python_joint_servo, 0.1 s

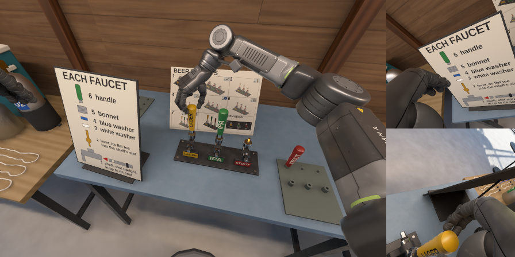R joints 88 26 -77 65 117 -84 -64, 521 -84 260, 0 0 -100, -23 97 0, 33, tips 15 23 124, 24 71 125, 6 71 125, -10 42 62, -21 39 57. L joints 88 61 -36 128 86 -115 57, 342 270 423, 0 0 -100, -100 0 0, 96, tips 15 12 123, 21 -106 124, 4 -106 125, -13 -107 122, -28 -104 102. Torso joints 386. Base. Head -9 45. Camera 73 -13 620, 69 -11 -71, -16 -99 0
right.servo_j([1.544, 0.461, -1.346, 1.141, 2.039, -1.468, -1.110])
right.gripper.move(0.033)
right.move_thumb(0.015, 0.023, 0.124)
right.move_index(0.024, 0.071, 0.125)
right.move_middle(0.006, 0.071, 0.125)
right.move_ring(-0.010, 0.042, 0.062)
right.move_little(-0.021, 0.039, 0.057)
left.servo_j([1.538, 1.068, -0.635, 2.226, 1.508, -2.005, 0.997])
left.gripper.move(0.096)
left.move_thumb(0.015, 0.012, 0.123)
left.move_index(0.021, -0.106, 0.124)
left.move_middle(0.004, -0.106, 0.125)
left.move_ring(-0.013, -0.107, 0.122)
left.move_little(-0.028, -0.104, 0.102)
torso.move(0.386)
base.move(0.000, 0.000, 0.000)
head.move(-0.163, 0.794)

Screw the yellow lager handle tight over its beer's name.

right.servo_j([1.551, 0.343, -1.328, 0.941, 2.062, -1.684, -1.419])
right.gripper.move(0.027)
right.move_thumb(0.016, 0.027, 0.124)
right.move_index(0.024, 0.069, 0.125)
right.move_middle(0.006, 0.069, 0.125)
right.move_ring(-0.010, 0.040, 0.066)
right.move_little(-0.021, 0.039, 0.060)
left.servo_j([1.540, 1.068, -0.634, 2.227, 1.510, -2.006, 1.000])
